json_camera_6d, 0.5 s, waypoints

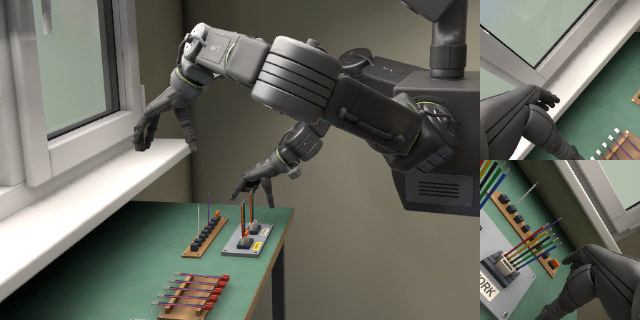R 30 101 1561, -13 88 45, -98 -19 8, 60, tips 13 -10 103, 13 89 104, 5 37 62, -9 34 55, -18 33 50. L -129 -26 1148, 3 97 24, 92 7 -38, 81, tips 13 10 103, 18 -89 104, 3 -90 105, -11 -90 102, -24 -88 86. Base. Camera 546, -3 -97 -24
{"right": {"position": [0.030, 0.101, 1.561], "rotation": [-0.153, 0.434, -0.888, -0.979, -0.188, 0.077], "gripper": 0.060, "thumb": [0.013, -0.010, 0.103], "index": [0.013, 0.089, 0.104], "middle": [0.005, 0.037, 0.062], "ring": [-0.009, 0.034, 0.055], "little": [-0.018, 0.033, 0.050]}, "left": {"position": [-0.129, -0.026, 1.148], "rotation": [0.387, -0.238, 0.891, 0.922, 0.066, -0.382], "gripper": 0.081, "thumb": [0.013, 0.010, 0.103], "index": [0.018, -0.089, 0.104], "middle": [0.003, -0.090, 0.105], "ring": [-0.011, -0.090, 0.102], "little": [-0.024, -0.088, 0.086]}, "base": [0.000, 0.000, 0.000]}

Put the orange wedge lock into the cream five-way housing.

{"right": {"position": [0.013, 0.105, 1.567], "rotation": [0.156, 0.576, -0.803, -0.945, -0.150, -0.291], "gripper": 0.027, "thumb": [0.013, 0.014, 0.105], "index": [0.013, 0.065, 0.105], "middle": [0.005, 0.037, 0.062], "ring": [-0.009, 0.034, 0.055], "little": [-0.018, 0.033, 0.050]}, "left": {"position": [-0.129, -0.026, 1.148], "rotation": [0.386, -0.235, 0.892, 0.922, 0.062, -0.383], "gripper": 0.081, "thumb": [0.013, 0.010, 0.103], "index": [0.018, -0.089, 0.104], "middle": [0.003, -0.090, 0.105], "ring": [-0.011, -0.090, 0.102], "little": [-0.024, -0.088, 0.086]}, "base": [0.000, 0.000, 0.000]}
